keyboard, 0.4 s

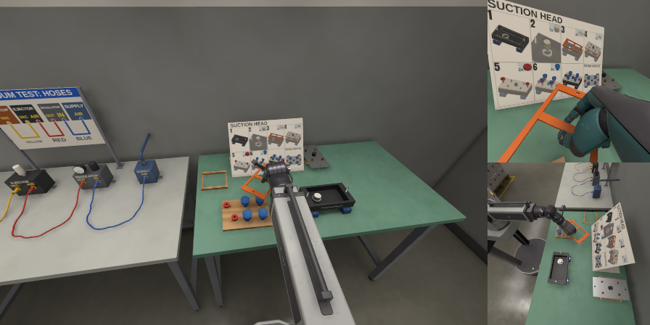R 99 643 659, -34 92 21, 55 1 83, 0, tips 15 36 122, 16 63 122, 7 34 80, -9 30 72, -18 31 65. Base. Camera 1612, 0 63 77, 100 0 0

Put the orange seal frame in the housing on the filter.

> d86 r3 s5 e14
